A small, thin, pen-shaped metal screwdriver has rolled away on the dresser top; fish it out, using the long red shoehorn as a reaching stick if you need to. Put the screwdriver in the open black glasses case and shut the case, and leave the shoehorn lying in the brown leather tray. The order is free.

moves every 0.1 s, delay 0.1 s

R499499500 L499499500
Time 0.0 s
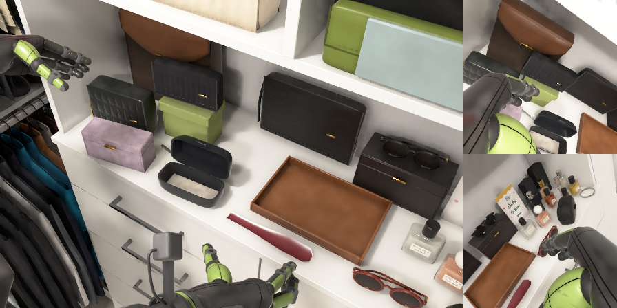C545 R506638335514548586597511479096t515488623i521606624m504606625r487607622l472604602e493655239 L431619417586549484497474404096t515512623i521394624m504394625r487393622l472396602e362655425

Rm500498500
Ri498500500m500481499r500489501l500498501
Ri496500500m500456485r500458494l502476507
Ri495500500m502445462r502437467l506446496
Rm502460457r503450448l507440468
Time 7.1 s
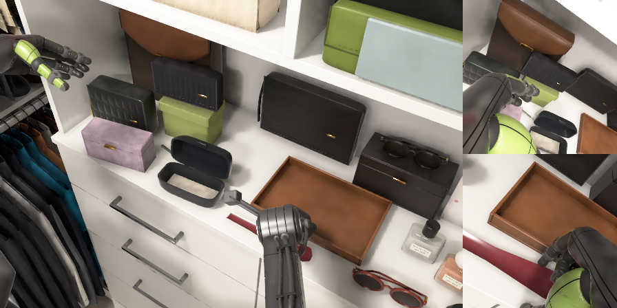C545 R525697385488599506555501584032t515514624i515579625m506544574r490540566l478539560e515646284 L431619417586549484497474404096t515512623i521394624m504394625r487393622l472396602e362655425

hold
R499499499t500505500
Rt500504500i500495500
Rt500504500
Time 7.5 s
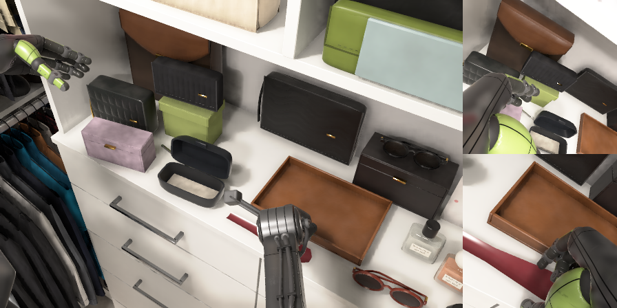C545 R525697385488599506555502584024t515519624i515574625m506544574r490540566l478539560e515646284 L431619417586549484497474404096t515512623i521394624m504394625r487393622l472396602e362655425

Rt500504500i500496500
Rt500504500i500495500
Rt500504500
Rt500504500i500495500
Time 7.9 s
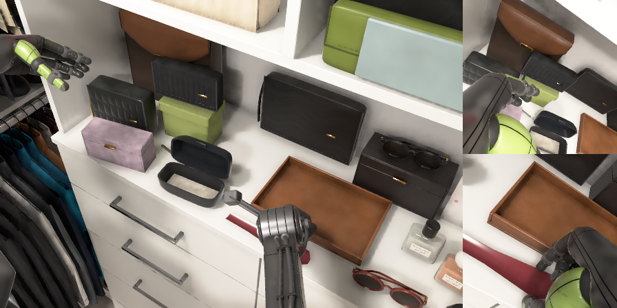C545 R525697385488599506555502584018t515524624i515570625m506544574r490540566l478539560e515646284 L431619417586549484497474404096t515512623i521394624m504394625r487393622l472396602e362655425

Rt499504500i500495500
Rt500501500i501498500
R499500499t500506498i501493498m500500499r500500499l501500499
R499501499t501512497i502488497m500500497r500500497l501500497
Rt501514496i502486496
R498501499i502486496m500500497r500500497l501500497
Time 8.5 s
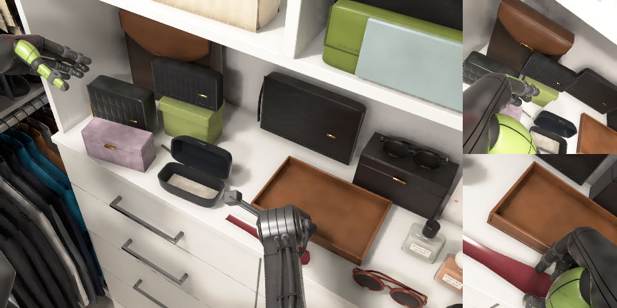C545 R525697385488599506555501584015t515526624i515568625m506544573r490540565l479539558e515646284 L431619417586549484497474404096t515512623i521394624m504394625r487393622l472396602e362655425

Rm500500497r500500497
Rt501513497m500500497l500500498
Rm500500497r500500497l500500498
hold
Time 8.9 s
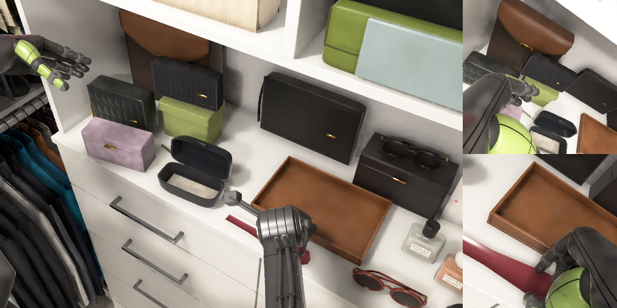C545 R525697385488599507555501584014t515527624i516568625m506544569r490540561l479539555e515646284 L431619417586549484497474404096t515512623i521394624m504394625r487393622l472396602e362655425

Rm500500497r500501497l500501498
hold
Rm500500497l500501498
hold
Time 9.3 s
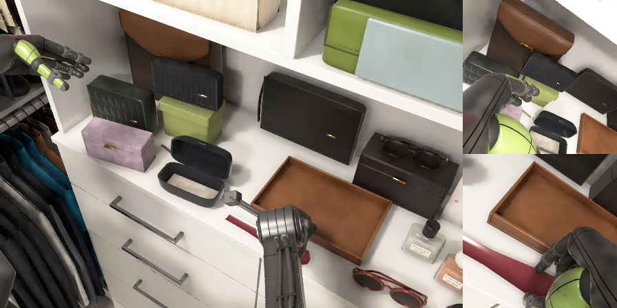C545 R525697385488599507555501584014t515526624i516568625m506544564r490540558l479541552e515646284 L431619417586549484497474404096t515512623i521394624m504394625r487393622l472396602e362655425

R499497499500500500500m500501498r500501499l500501499
R498494499
R498489500
R499483500t502514497i501487497r499501499
R500478501
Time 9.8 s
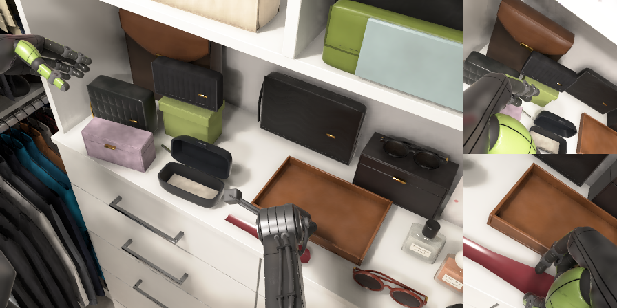C545 R525694385488599506555501584015t515526624i516567625m506545563r490541557l478541551e514645284 L431619417586549484497474404096t515512623i521394624m504394625r487393622l472396602e362655425

R504476503
R510480506
R519487511
R527494515
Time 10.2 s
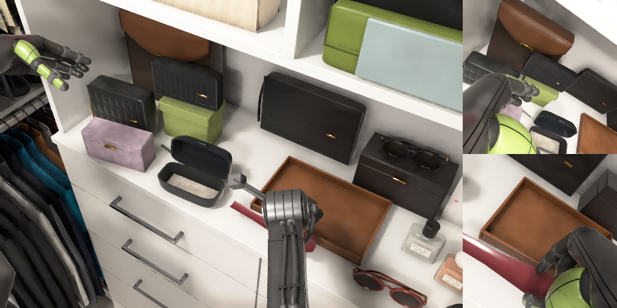C545 R529685387488599507555501584014t516527624i515568625m506545563r490542556l478541551e513643288 L431619417586549484497474404096t515512623i521394624m504394625r487393622l472396602e362655425

R532498518500499500500
R533499519500499500500
R532500518500500500500
R527503515
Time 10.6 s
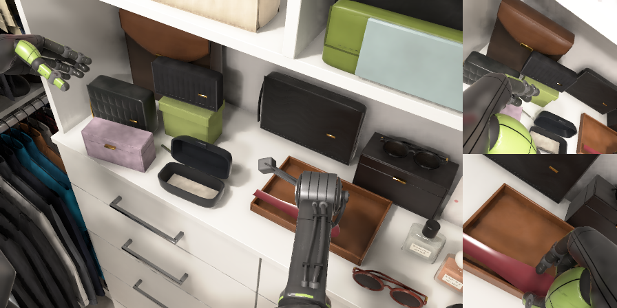C545 R541685394487599506554502584014t516527624i515568625m506545563r490542556l478541551e515645297 L431619418586549484497474404096t515512623i521394624m504394625r487393622l472396602e362655425

R520509511
R513515507
R507518504
R503517501
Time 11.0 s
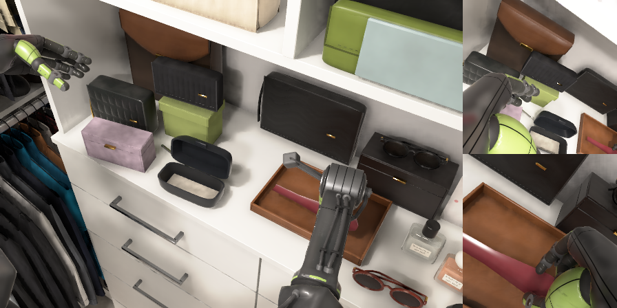C545 R551689400487599505554503584014t516527624i515568625m506545563r490542556l478541551e517649306 L431619417586549484497474404096t515512623i521394624m504394625r487393622l472396602e362655425

R499513499
R498508499
R498503499t500513496r500501499
hold
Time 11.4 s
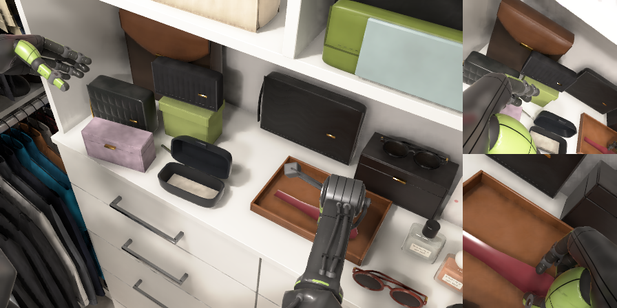C545 R552695400487599506554502584014t516527624i515568625m506545563r490542556l478541551e518651305 L431619417586549484497474404096t515512623i521394624m504394625r487393622l472396602e362655425

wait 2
Rt500508498i501492498
Rt500501500i500499500
Rt500498500i500502500
Rt500497500i500504500
Rt500493500i500509500m500500502r500499501l500499501
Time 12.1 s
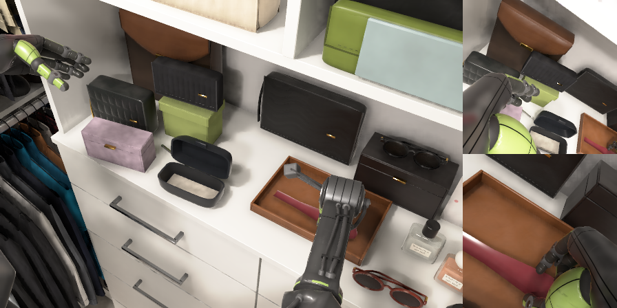C545 R552695400487599506554502584017t516524624i515569625m506545563r490543556l478541551e518651305 L431619417586549484497474404096t515512623i521394624m504394625r487393622l472396602e362655425

Rt499489500i500513500m500499506r500499502l500499504
Rt499492500i500513500r500498506l500499503
Ri501511500m500500506r500499504l501499506
Rt500499500m500500506r500498504l501499504
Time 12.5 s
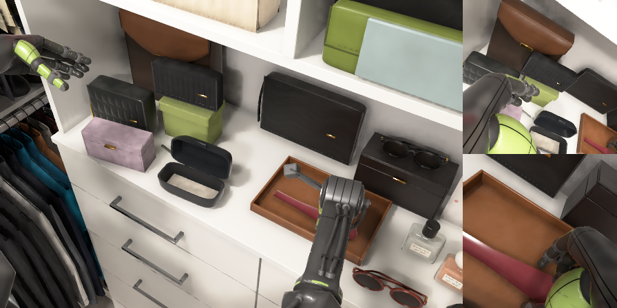C545 R552695400487599506554502584032t515515624i515580625m506544568r490541560l478540555e518651305 L431619417586549484497474404096t515512623i521394624m504394625r487393622l472396602e362655425

Rr500500505l501499504
hold
Ri499501501r500500502
R499497500i499500501r500500501
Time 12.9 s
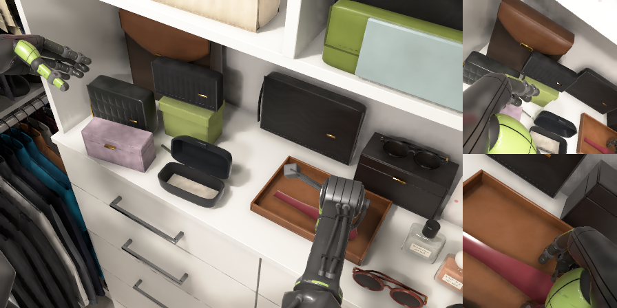C545 R552695400487599506554502584034t515514624i516584625m506544574r490540565l479539559e518651305 L431619417586549484497474404096t515512623i521394624m504394625r487393622l472396602e362655425

R499492500i499499500r500500501
R499483498i500497500
R498472493i500496500
R498467484
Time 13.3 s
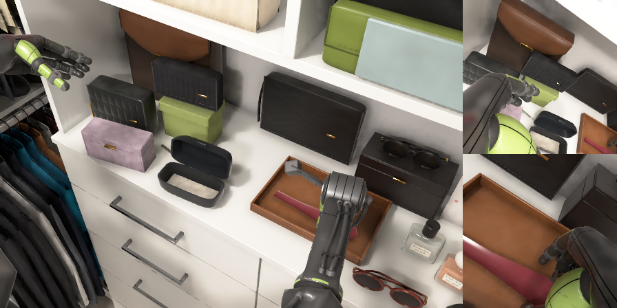C545 R552691400487599506554502584033t515514624i515582625m506544574r490540566l479539559e517650305 L431619418586549484497474404096t515512623i521394624m504394625r487393622l472396602e362655425

R498471469
R498479458
R498485453
R498488451
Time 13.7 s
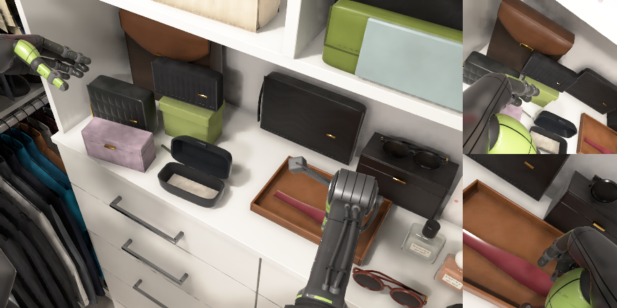C545 R552681388487599506554502584032t515514624i515580626m506544574r490540566l479539559e517648295 L431619417586549484497474404096t515512623i521394624m504394625r487393622l472396602e362655425

R498489452
R498489453
R498489452
R498488452
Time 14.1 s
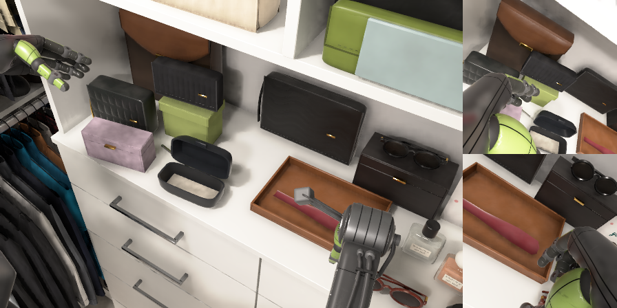C545 R552676367487599507554501584032t515514624i515580626m506544574r490540566l479539559e517652277 L431619417586549484497474404096t515512623i521394624m504394625r487393622l472396602e362655425

R498488453
R498489457
R498492465
R498494476
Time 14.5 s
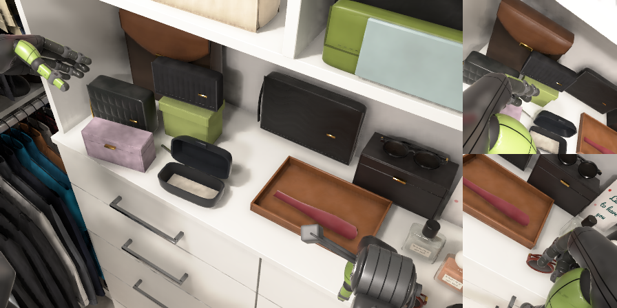C545 R552672345487599507554501584032t515514624i515580626m506544574r490540566l479539559e516662261 L431619417586549484497474404096t515512623i521394624m504394625r487393622l472396602e362655425

R498496489
R498498497
R498498500499499500500
hold
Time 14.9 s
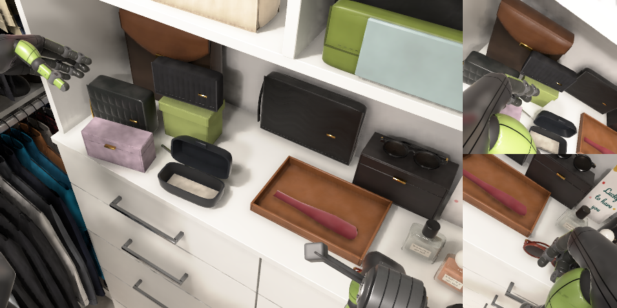C545 R552671340487599506554502584032t515514624i515580626m506544574r490540566l479539559e516663260 L431619417586549484497474404096t515512623i521394624m504394625r487393622l472396602e362655425

hold
hold
hold
R498499499
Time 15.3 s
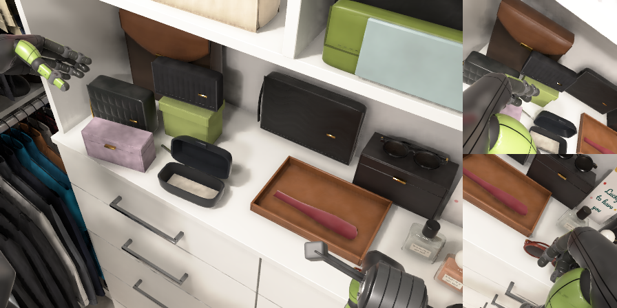C545 R552671340487599506553502584032t515514624i515580626m506544574r490540566l479539559e516663261 L431619417586549484497474404096t515512623i521394624m504394625r487393622l472396602e362655425

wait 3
Li499500500m500504500
Li498500500m500524497r500516501l500505502
Li496500500m501550480r500543492l502529507
Li495500500m502554456r502562465l506557491
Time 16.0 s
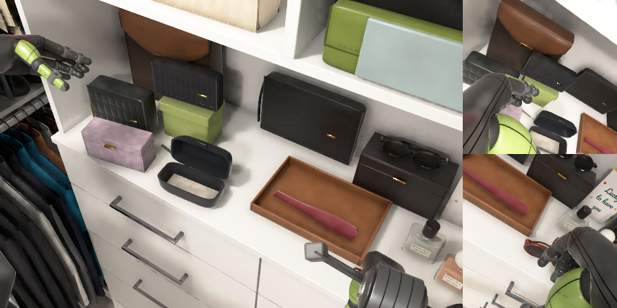C545 R551671340487599506553502584032t515514624i515580626m506544574r490540566l479539559e516663260 L431619417586549484497474404096t515512623i520394624m504402625r487397622l472397603e362655425

Lm502533457r503547448l507557463
Lm501511475l504531455
Lm500502493r501503481l501507468
Lm500501495l500500490
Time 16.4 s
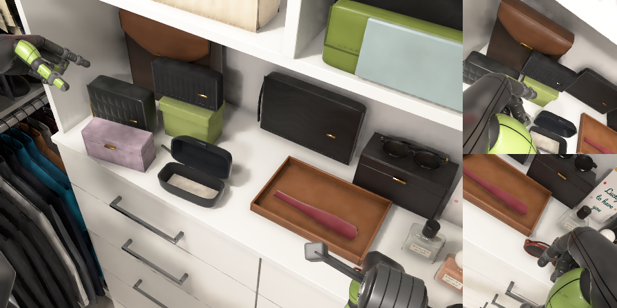C545 R551671340487599506553502584032t515514624i515580626m506544574r490540566l479539559e516663260 L431619417586549484497474404071t515512623i515396624m506456579r490461571l478462567e362655425

Lt500497501i500503501r500499496l501500495
L502505503502501502500t500488501i500512501e496502501
L506513507504503504500t500489501i500512501e491504502
L510519511505505507500t500489500i500510496e488505503
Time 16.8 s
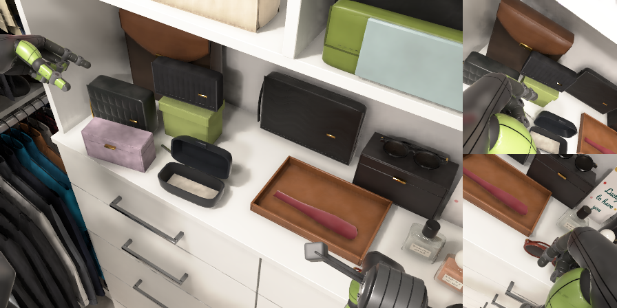C545 R551671340487599506553502584032t515514624i515580626m506544574r490540566l479539559e516663260 L432620418585550484497475403064t515508624i515402626m506456574r490460567l479461560e361655425

R498498500 L512522514507506509500t500491495i500510488e487503502
L513523514508507510500t500489489i501512483e487500500
L513522513508507511500t501488483i501510486e489498498
L512520513509507511500t501490487i501510494e497499499
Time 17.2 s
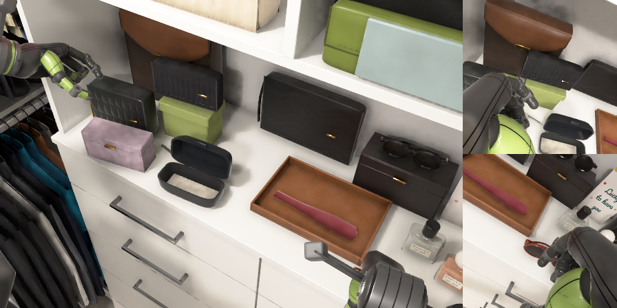C545 R551671340487599505553502584032t515514624i515580626m506544574r490540566l479539559e516663260 L437630423576562482491484402039t516492620i516419614m506456574r490460566l479461559e356657426

L512520512509507511500t501488493i501510499e504502501
L512520512508507511500t500490498i501512500
L512519511509507510500t501489499i501505500
L512518511509507510500i501505499
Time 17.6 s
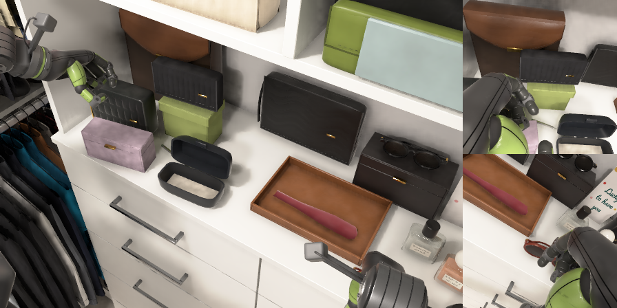C545 R551671340487599506553502584032t515514624i515580626m506544574r490540566l479539559e516663260 L443640429562576483482493402019t517478607i517432608m506456574r490460566l479461559e356657426

L511518511509507511500t500495500i500503500
L511518510509507511500t500502499i500502499
L511518509509506511500t500498498i501508497m500500498r500500498l500500499
L511518510508506510500t500498500i500501500m500500501r500500499l500500501
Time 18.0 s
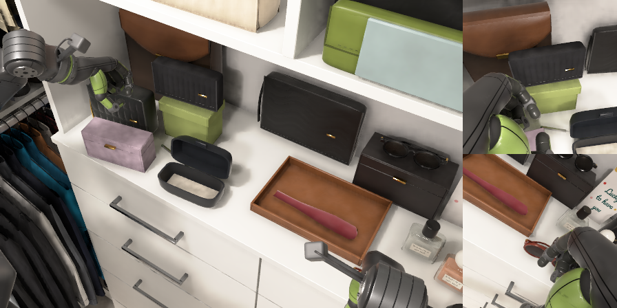C545 R551671340487599505553502584032t515514624i515580626m506544574r490540566l479539559e516663261 L448649434547588488471503404009t517471607i518437608m506457574r490460566l479461559e361658427

L511518510508507510500t500498500m500500501l500500501
L511519510509507511500r500500501
L512519510509507511500t500499500
L512519510509507510500i500499500
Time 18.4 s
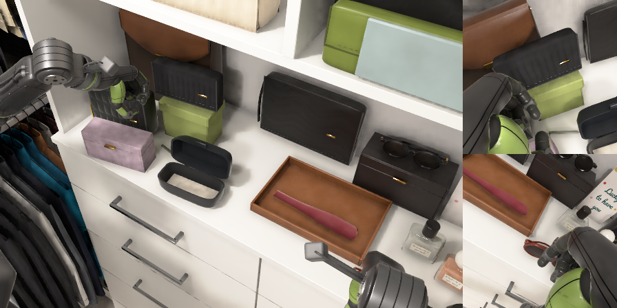C545 R551671340487599506553502584032t515514624i515580626m506544574r490540566l479539559e516663260 L454659440529596497459509409007t517469606i518438608m506457574r490460566l479461560e368660427

L511520510509507510500
L511521510509507511500
L512522510508507511500
L511522510508506510500e511503499
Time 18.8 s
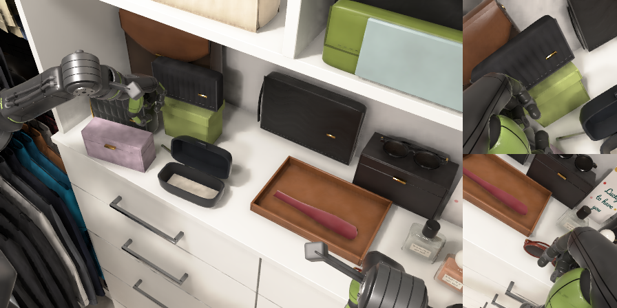C545 R551671340487599506553502584032t515514624i515580626m506544574r490540566l479539559e516663260 L459668445512599507447513416007t517468606i518437608m506457574r490460566l479461560e373662427

L509521509507506508500
L507516507505505506500
L504513505504503504500
L502507503503501502500
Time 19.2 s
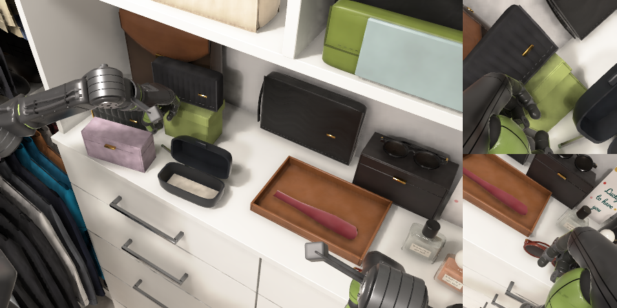C545 R552671340487599506553502584032t515514624i515580626m506544574r490540566l479539559e516663260 L463677449501599516439513422007t517468606i518437608m506457574r490460566l479461560e376664427

hold
L498499499500500500500
hold
hold
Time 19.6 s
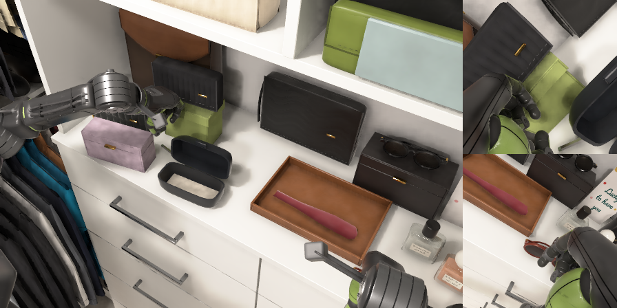C545 R551671340487599506553502584032t515514624i515580626m506544574r490540566l479539559e516663260 L464678449500598517438514422007t517468606i518437608m506457574r490460566l479461560e377664427

hold
L498498500
L497498500
L497498500
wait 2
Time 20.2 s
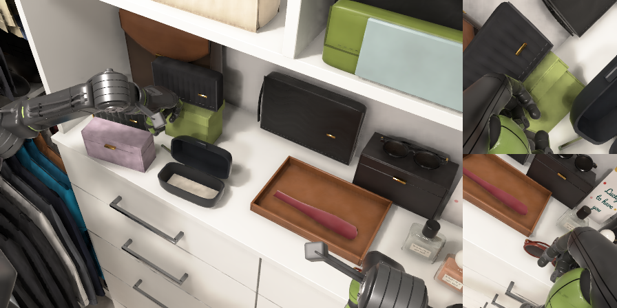C545 R551671340487599506553502584032t515514624i515580626m506544574r490540566l479539559e516663260 L463678449500598517438514422007t517468606i518437608m506457574r490460566l479461560e376664427

L499506499499501500500
L499514498498501500500
L499519498498501500500
L500519498498501499500
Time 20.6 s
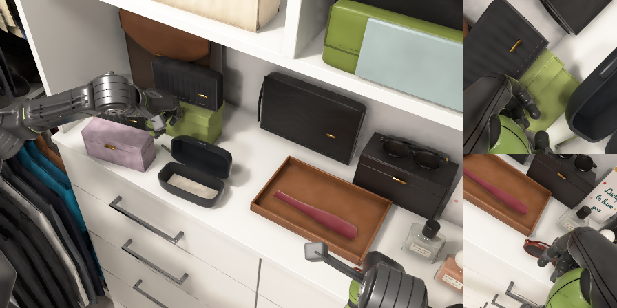C545 R552671340487599506553502584032t515514624i515580626m506544574r490540566l479539559e516663260 L463682449500599515438512423007t517468606i518437608m506457574r490460566l479461560e376667428

L500519499497501499500
L499517499
L499515500499500501500
L499513501499500501500e500504501
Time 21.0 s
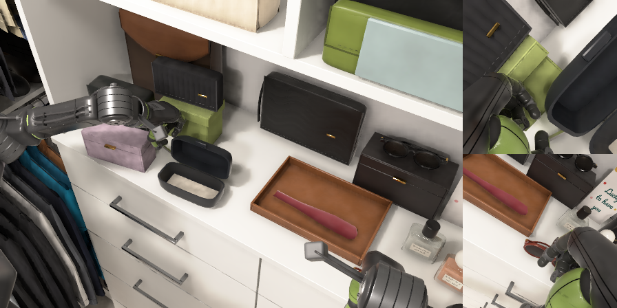C545 R551671340487599505553502584032t515514624i515580626m506544574r490540566l479539559e516663260 L464690448501599513437510423007t517468606i518437608m506457574r490460566l479461560e375671430

L499513502499499500500e499504501
L498512502499499500500
L498512502499499500500
L498510503499499500500
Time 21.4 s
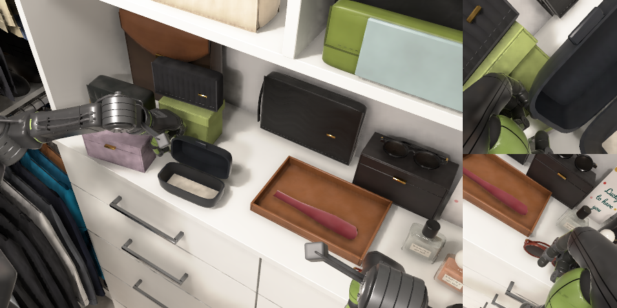C545 R551671340487599506553502584032t515514624i515580626m506544574r490540566l479539559e516663260 L464697449500599511438508422007t517468606i518437608m506457574r490460566l479461560e374674430

L498506502
hold
hold
hold
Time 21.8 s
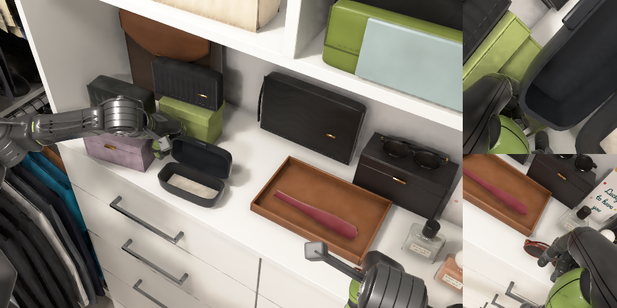C545 R551671340487599505553502584032t515514624i515580626m506544574r490540566l479539559e516663260 L464699450500599510438508422007t517468606i518437608m506457574r490460566l479461560e374675431

L499499500500499500500
L499501502500498500500
L499503503500498501500
L499504503500498501500
L499504501
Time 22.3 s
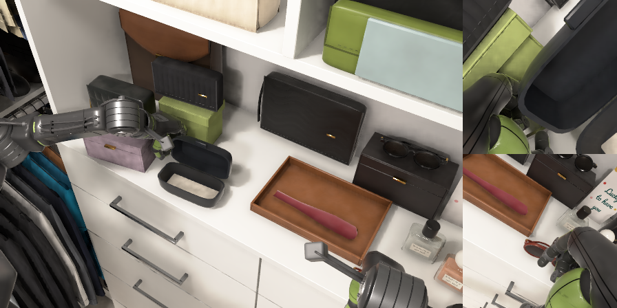C545 R551671340487599506553502584032t515514624i515580626m506544574r490540566l479539559e516663260 L464700451498599510440507420007t517468606i518437608m506457574r490460566l479461560e375675431

L498505500
L498505499
L498505499
L498505500
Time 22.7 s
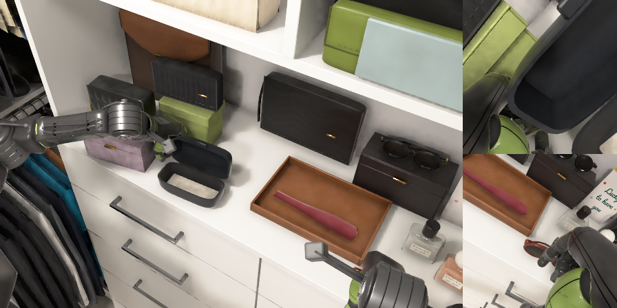C545 R551671340487599505553502584032t515514624i515580626m506544574r490540566l479539559e516663260 L464703451498599510441507420007t517468606i518437608m506457574r490460566l479461560e375676431

L498505500
L498499500t500501501
hold
hold
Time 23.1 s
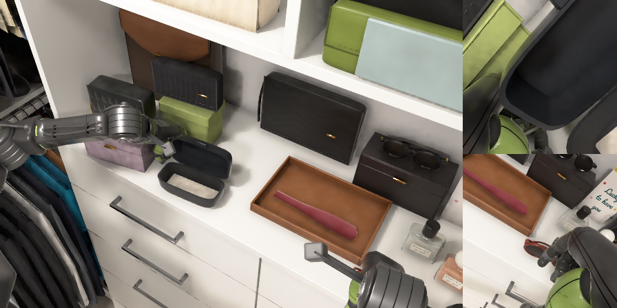C545 R551671340487599506553502584032t515514624i515580626m506544574r490540566l479539559e516663260 L464704451498599510441507420006t517468606i518437608m506457574r490460566l479461560e375677431

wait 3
Lt501498500i500502500
Lt500495500i500505500
hold
Li501505500
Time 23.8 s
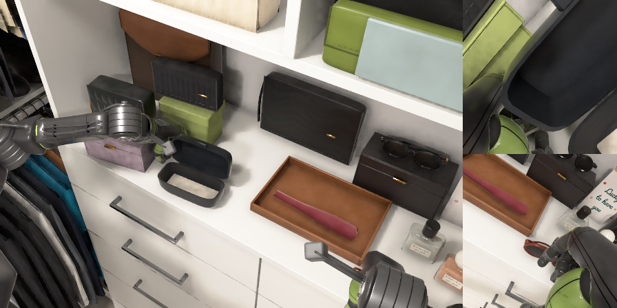C545 R551671340487599506553502584032t515514624i515580626m506544574r490540566l479539559e516663260 L464704451498599510441507420004t518467606i518439608m506457574r490460566l479461560e375677431

Li500505500
Lt500499500i500505500
Lt500503500i500501500
Lt501500499i501502499m500500499r500500499l500500499
